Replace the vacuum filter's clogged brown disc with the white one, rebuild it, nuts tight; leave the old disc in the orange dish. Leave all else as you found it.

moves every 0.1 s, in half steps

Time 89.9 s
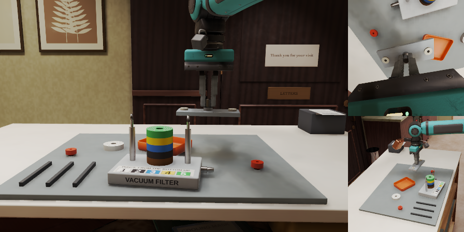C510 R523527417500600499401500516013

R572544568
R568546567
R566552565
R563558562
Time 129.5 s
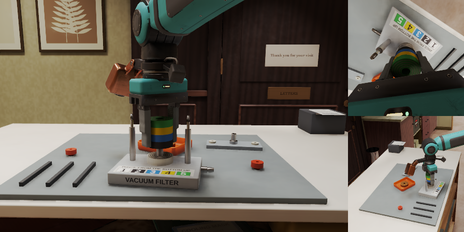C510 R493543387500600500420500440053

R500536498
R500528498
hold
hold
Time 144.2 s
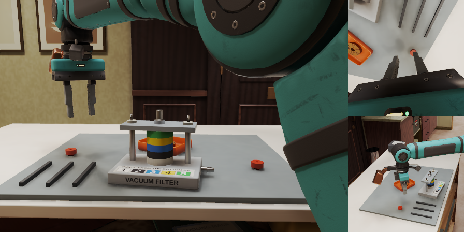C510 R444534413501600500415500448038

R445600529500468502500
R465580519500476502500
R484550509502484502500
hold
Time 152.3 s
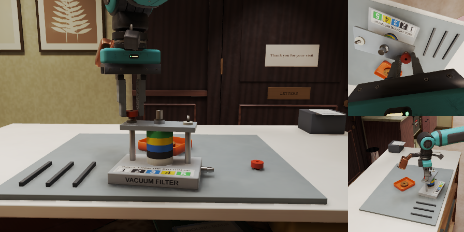C510 R479528389500600500405500470025

R500500498500654500500
R500500498500652500500
R500500498500652500500
R500500498500652500500
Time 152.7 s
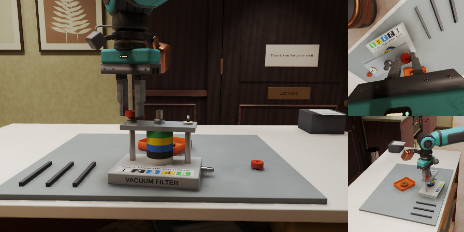C510 R479528389500600500413500549025

R500500498500654500500
R500500498500654500500
R500500498500652500500
R500500498500652500500
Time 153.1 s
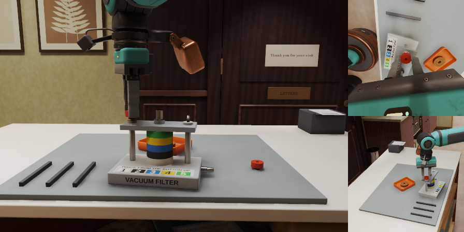C510 R479528389500600500475500597025

R500500498500652500500
R500500498500652500500
R500500498500644500500
R500500498500608500500
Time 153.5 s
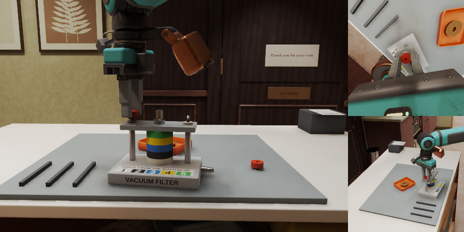C510 R479528389500600500544500590025

hold
hold
hold
hold
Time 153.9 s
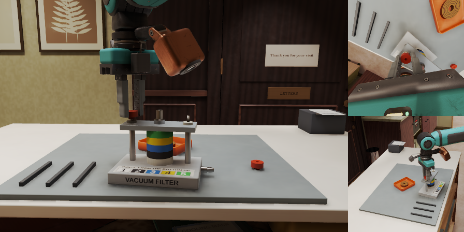C510 R479528389500600500574500568025

hold
R500500498500500500510
R500500498500500500509
hold
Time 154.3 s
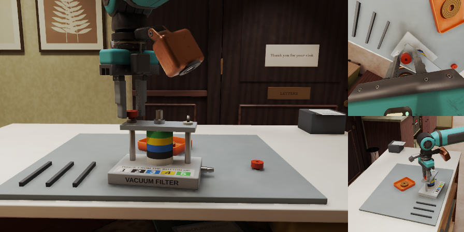C510 R479528389500600500574500567034

R502496498
R502496498500492500500
R502496498500454500500
R500498498500408500500
R500498498500370500500
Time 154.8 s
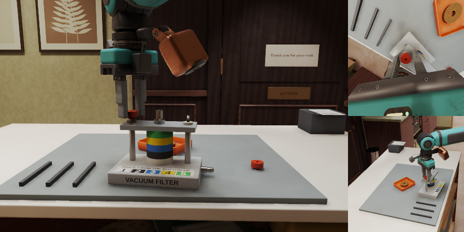C510 R479528389500600500561500579034

R500498498500352500500
R500496498500346500500
R502496498502344500500
R502496498502344500500
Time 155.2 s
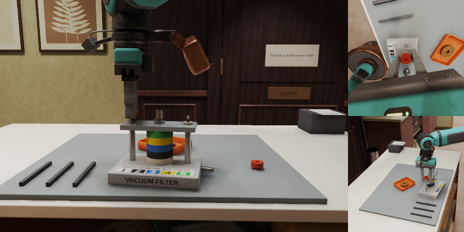C510 R479528389500600499487501599034

R502498498502342500500
R500498498502344500500
R500498498500342500500
R500498498500344500500
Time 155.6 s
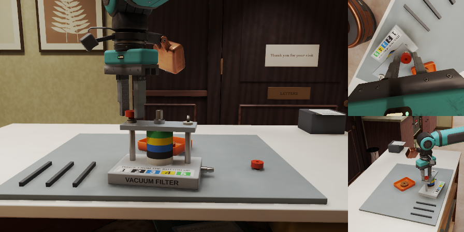C510 R479528389500600500424500565034

R500496498500344500500
R500498498502344500500
R500496498502344502500
R502498498500344502500
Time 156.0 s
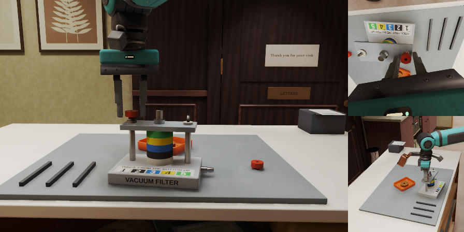C510 R479528389500600500403500477034

R502498498500344500500
R502498498500344500500
R500498498500342500500
R500496498500342500500
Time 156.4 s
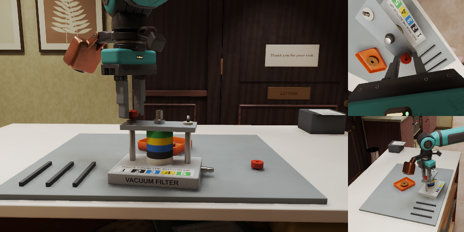C510 R479528389500600500451500413034

R500498498500342500500
R500498498498344500500
R502498498498344500500
R502496498498344500500
